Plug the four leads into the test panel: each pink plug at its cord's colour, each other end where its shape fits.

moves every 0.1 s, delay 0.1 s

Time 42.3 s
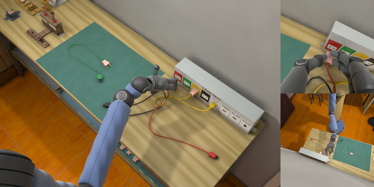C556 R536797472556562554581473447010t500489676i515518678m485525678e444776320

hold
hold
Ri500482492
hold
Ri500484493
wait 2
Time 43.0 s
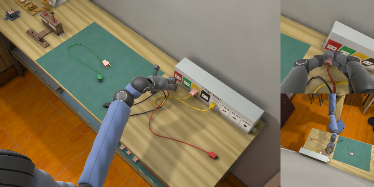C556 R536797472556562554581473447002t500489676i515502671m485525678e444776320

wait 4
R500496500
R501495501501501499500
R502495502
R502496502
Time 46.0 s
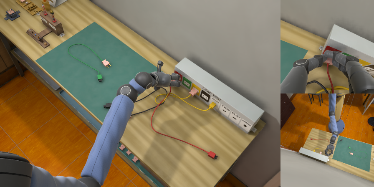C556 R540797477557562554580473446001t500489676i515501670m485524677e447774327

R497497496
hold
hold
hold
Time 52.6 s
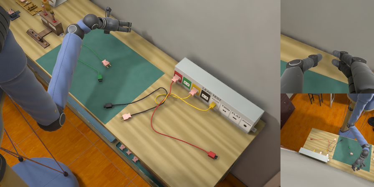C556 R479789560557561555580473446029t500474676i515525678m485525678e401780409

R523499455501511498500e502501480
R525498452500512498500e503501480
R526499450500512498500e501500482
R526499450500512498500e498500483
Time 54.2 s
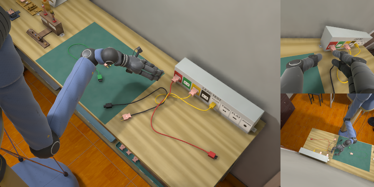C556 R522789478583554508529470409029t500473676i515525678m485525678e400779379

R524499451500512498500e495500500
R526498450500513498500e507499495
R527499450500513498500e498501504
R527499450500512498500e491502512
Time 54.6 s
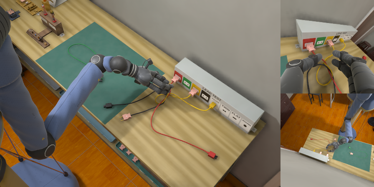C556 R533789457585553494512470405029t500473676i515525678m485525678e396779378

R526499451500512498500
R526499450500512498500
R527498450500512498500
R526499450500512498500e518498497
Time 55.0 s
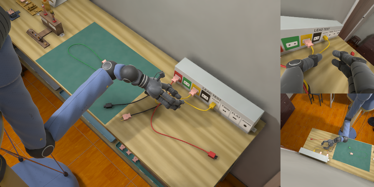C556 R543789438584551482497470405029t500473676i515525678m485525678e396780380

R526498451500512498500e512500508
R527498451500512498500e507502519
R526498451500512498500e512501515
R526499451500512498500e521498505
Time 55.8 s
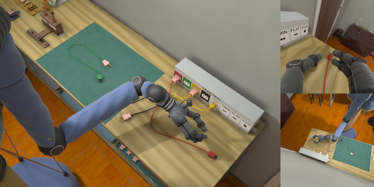C556 R565790396575548455464472411029t500473676i515525678m485525678e408779382

R510510483
R504509491500501500500
R501505496
hold
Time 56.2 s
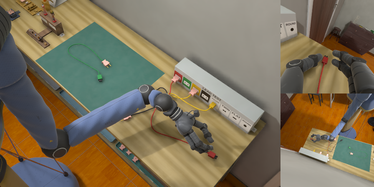C556 R571796385573547450458473413029t500473676i515525678m485525678e411778379

hold
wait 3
R499499501
hold
hold
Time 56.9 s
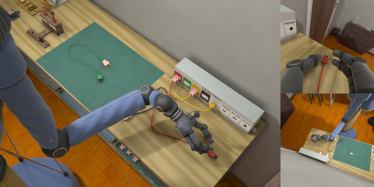C556 R571796385573548450458473413029t500473676i515525678m485525678e411778379

hold
R500502499
R501506498
R503512496
R504517495
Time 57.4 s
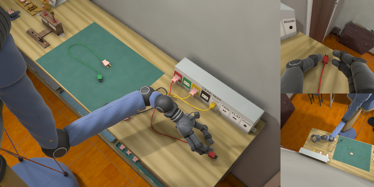C556 R572798385572548450458473413029t500473676i515525678m485525678e411778380

R505517495e503499495
R504514495e504499494
R504509495
R503507495
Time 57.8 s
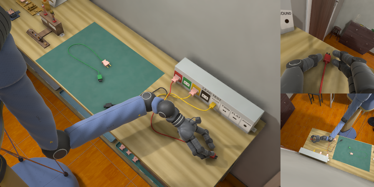C556 R574806383572547450458472413029t500473676i515525678m485525678e412778378

R502504496
R500503497
hold
hold
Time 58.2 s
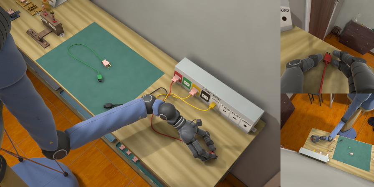C556 R575807382573547450458473413029t500474676i515525678m485525678e412778377

Rt500500501
hold
Rt500499501
hold
R500501498
R500501497
R500501496t500498501
hold
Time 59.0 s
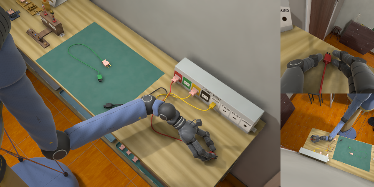C556 R575807382573547451458473413028t500474676i515525678m485525678e412778377

hold
hold
R499501498t500499500i500484496m500484496
Rt500516498i500481493m500482493
Rt500520495i500482493m500482493
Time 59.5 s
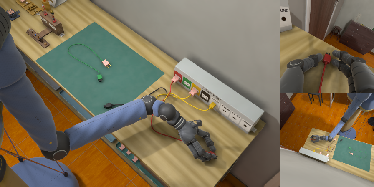C556 R575807381573547451458473413025t500474677i515522678m485522678e412778377

Rt500518495i500485494m500483492
Rm500482492
hold
hold
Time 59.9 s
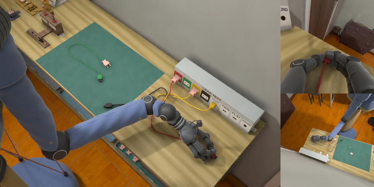C556 R575808381573547450458473413006t500481677i515501670m485517676e412778377

hold
hold
R498494499
R497487500
R496475502500499500500
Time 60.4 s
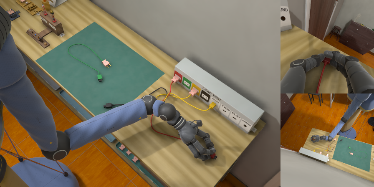C556 R575807381573548450458473413005t500481677i515499669m485517676e412778377

R496468504e504498497
R496468506500496500500
R498474508500492500500
R500483510500487499500
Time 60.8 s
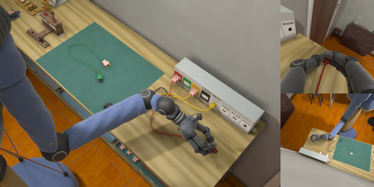C556 R574796383574548453461473412005t500481677i515499669m485517676e412777375

R502491512500483499500
R503496513500480500500
R504497513500479500500e485490454
R503499513501479500500e487488455
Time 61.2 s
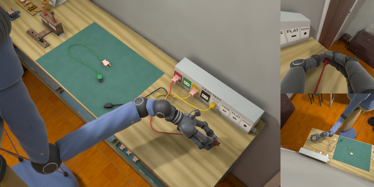C556 R575792389584548472485472405005t500481677i515498669m485517675e405775362

R504498514501479500500e490487459
R504499514501479500500e494486463
R504498514501479500500e500486465
R504498514501478500500e506485465
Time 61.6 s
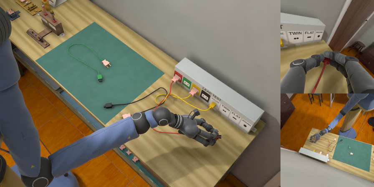C556 R578791396588547497512472405005t500481677i515498669m485517675e401770346

R504498515501478500500e512483466
R504498515501479500500e518481467
R505498514501479500500
R505498514501479501500
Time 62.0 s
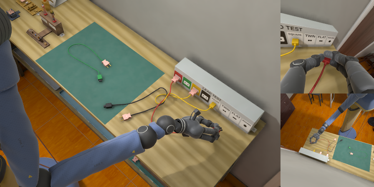C556 R580791403585547522538472412005t500481677i515498669m485517675e404764333

R505498515501478501500
R505498515501479501500
R505498515501479501500
R506498516501479500500
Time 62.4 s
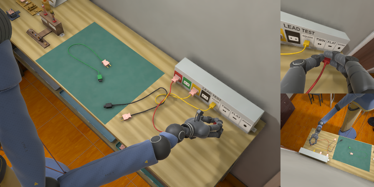C556 R582791409575547546562472427005t500481677i515498669m485517675e415756322

R506499516500480500500
R507502516500483501500
R508506515500487501500
R509511514500492501500
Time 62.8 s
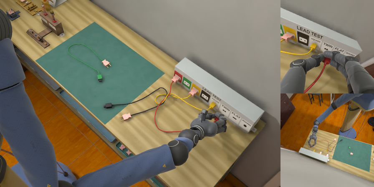C556 R585792416561547564579472445005t500481677i515498669m485517675e429747316

R509513512500496500500
R507511509
R504507507
R501503503
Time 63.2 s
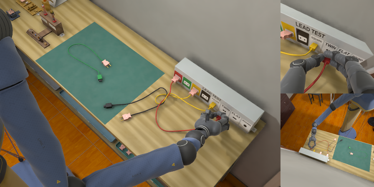C556 R588797420557547567582473449005t500481677i515498669m485517675e437746319

hold
R499499501
hold
hold
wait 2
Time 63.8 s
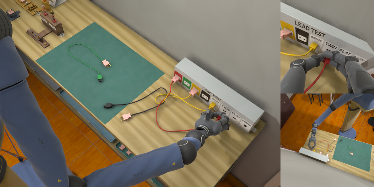C556 R589798421557547567582473449005t500481677i515498669m485517675e438747320

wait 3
R500498504499499500500
R501498507499499499500
R503498509498499498500
R503498508
R503498507e510497503
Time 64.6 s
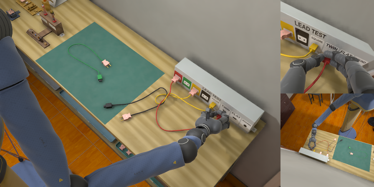C556 R589798423557548567582472450005t500481677i515498669m485517675e439747321

R502500505e509498503
R502499504
R501499503
hold
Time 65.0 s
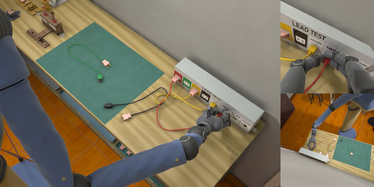C556 R591798425557548567582470451005t500481677i515498669m485517675e441746321

hold
hold
R500499503
R502499504
R503500506
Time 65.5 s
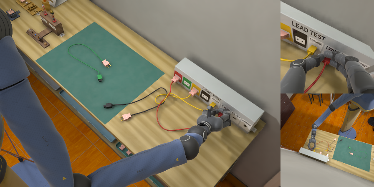C556 R591798425557548567582470451004t500481677i515498669m485517675e442746321

R504500508
R505499509
R506499509
R504499508
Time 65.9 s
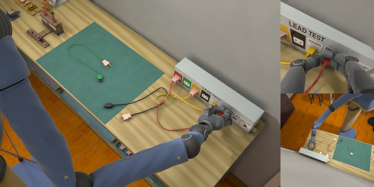C556 R593798427557548566582470451004t500481677i515498669m485517675e444746323

R503499507
hold
Ri500501502
Ri500502502
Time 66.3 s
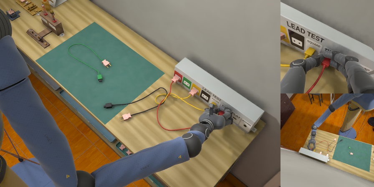C556 R594798428557548566582470451004t500480677i515497668m485516675e445746324

Ri500503503
R502499505t500511496i500503502m500487495
R499498503t500504499i500501501m500495499
R497498501t500499500i500501500m500501500
R497498501t500498500i500502500m500501500
R497498501t500496500i500503500m500502500
R495498499i500504501m500502500
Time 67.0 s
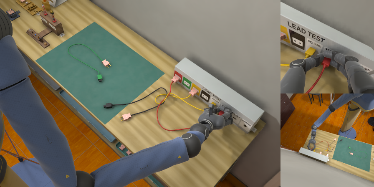C556 R593799428557548566582470451006t500479677i515498669m485519675e444746324

R493499496i500503500
R491500493m500500499
R491500492
R492500492
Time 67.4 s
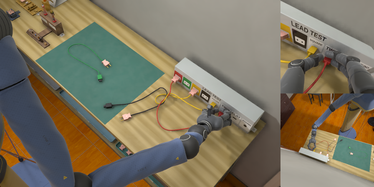C556 R591799426557548567582470451013t500476677i515501669m485522676e441747322

R493500494
R495499497t500499500i500510505m500501502
R498499499i500515507
Ri500516507
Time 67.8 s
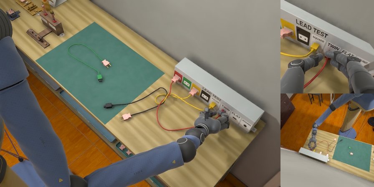C556 R588799423557548567582470451013t500476677i515502669m485521675e439746320

Ri500512504m500500501
Rt500512499i500484494m500491501
Rt500521494i500483494m500483495
Rt500522493i500484494m500482493
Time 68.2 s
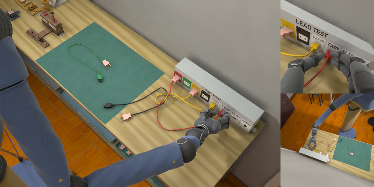C556 R588799423557548567582470451022t500475677i515519676m485522677e439746320

Rt500517493i500492497m500482492
Rt500522490m500482492
Rt500522489
Rt500520490m500481491
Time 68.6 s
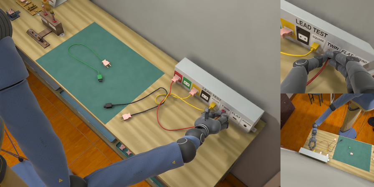C556 R588799423557548566582470451000t500491674i515502671m485516677e438746320

Rm500479490
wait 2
R501499504
R502499505
R504499508
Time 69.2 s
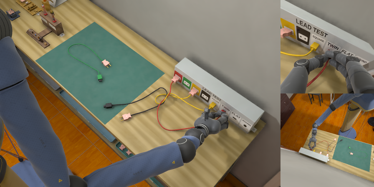C556 R588799423558548566582470451000t500492674i515503671m485517677e438747320

R506500511
R507500511
R506499509
hold
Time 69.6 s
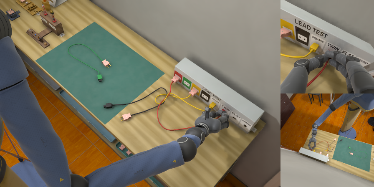C556 R589799424557548566582470451000t500492674i515503671m485517677e440747321

hold
R504499506
R502499504
R500498501
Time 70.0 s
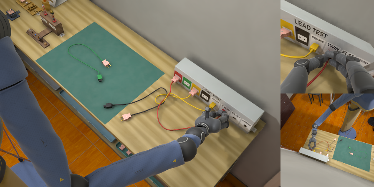C556 R589799424557548566582470451000t500492674i515503671m485517677e440747321

R498498499
hold
R498497500
hold
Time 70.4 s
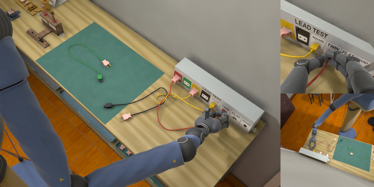C556 R589799424557548566582470451000t500493674i515503671m485517677e439747321

hold
Rt500494501i500516507m500501501
R498497500t500476503i500522507m500509501
R498496499t500473503m500510501
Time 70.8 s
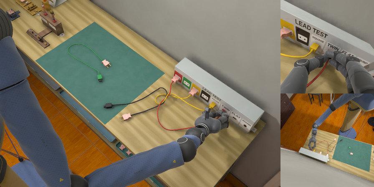C556 R589799424557548566582470451000t500492674i515505673m485517677e439747321

R498494499t500482502m500508501
R496490497t500498500m500502500
R492486495500499500500t500505500
R485485493500496500500
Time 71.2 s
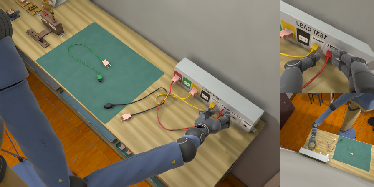C556 R588797422557548567582470451034t500469677i515524678m485526678e438746319

R479486493500493500500
R475490496500488500500
R473494502500484500500
R472496505500482500500
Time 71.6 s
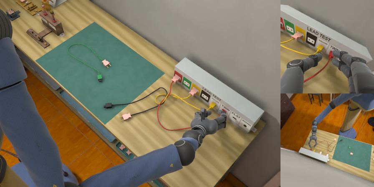C556 R580792420551548572586470459029t500473677i515524678m485526678e436741312

R471498506500480501500
R471498506500480501500
R472498506500480501500
R470499507500479501500
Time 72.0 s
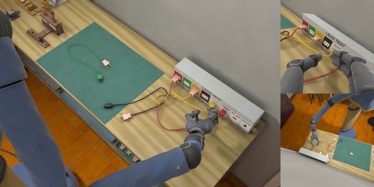C556 R568791422530548582594470483029t500473677i515524678m485526678e442733306

R470498508500479500500
R471498507500480500500
R471498507500480501500
R471498507499479501500
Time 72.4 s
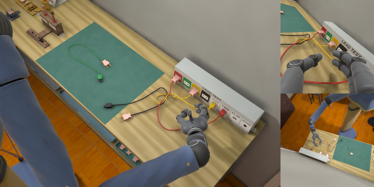C556 R556791425509548587595470507029t500473677i515524678m485526678e451723303

R471499508499479501500
R471498508500480501500
R470499508500480501500e537480516
R470499508500479501500e536486522
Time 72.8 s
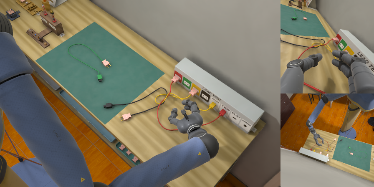C556 R544791427484549586590471533029t500473677i515524678m485526678e464713304

R471498509500479500500
R471498509499480500500
R471498509499480501500e544469524
R470498509500479501500e545468528
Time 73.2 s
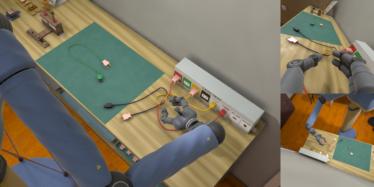C556 R530791431458549577575471559029t500473677i515524678m485526678e477706310

R470498509500479500500e543472531
R470498509499480500500e540476534
R470498509499480501500
R470498509499480501500
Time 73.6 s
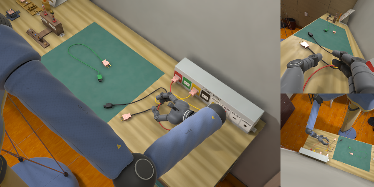C556 R517791434438548562555472578029t500473677i515524678m485526678e492695319

R469499509500480500500
R469498509500480500500e536477545
R469498509499480500500e537472549
R470498509499480500500
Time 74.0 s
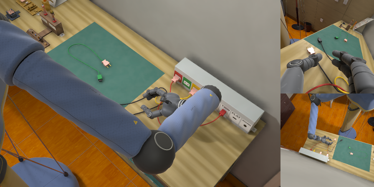C556 R506791436424548544534472589029t500473677i515524678m485526678e505687332

R469498510500480501500
R469499509500480501500
R469498509500480500500
R468498508499481500500
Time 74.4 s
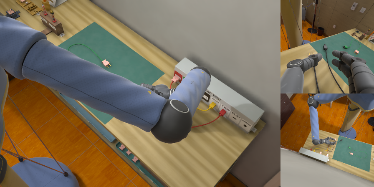C556 R491791440414548518504472596029t500473677i515524678m485526678e516678351

R468498509500481500500
R469502508500483500500e519475563
R472506507500486500500e517468565
R477509504500491500500e511480551
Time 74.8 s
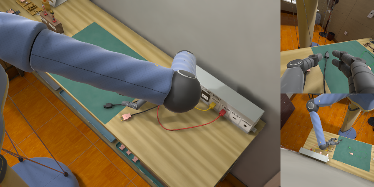C556 R478791443412547494479472594029t500473677i515524678m485526678e524671372

R482512502500495499500e504495531
R485513500500498499500e501504519
R489510500
R493506499
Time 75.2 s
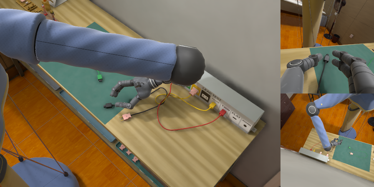C556 R471796444413547485470473591029t500473677i515524678m485526678e527667387

hold
R498499499
hold
hold
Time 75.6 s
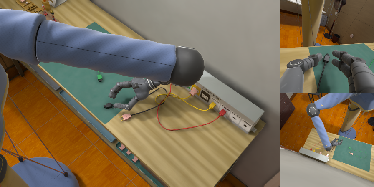C556 R469799445413547485470473591029t500473677i515524678m485526678e527668387

hold
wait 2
R499497496
hold
hold
